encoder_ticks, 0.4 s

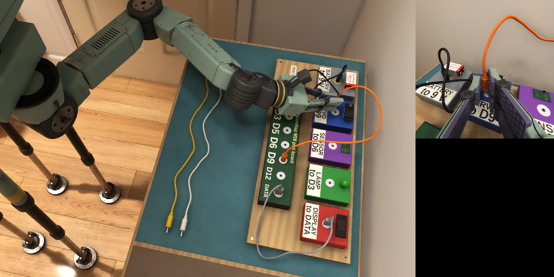R joints -71 89 83 113 151 67 -73, 881 195 939, 87 32 -37, 35 -94 0, 10. Torso joints 569. Base. Camera 712 -429 1786, -11 47 -88, 98 21 -1
1243,3066,2994,3329,3764,2811,1221,10,569,0,0,2048

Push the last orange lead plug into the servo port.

1259,3066,2996,3315,3768,2813,1220,0,571,0,0,2048
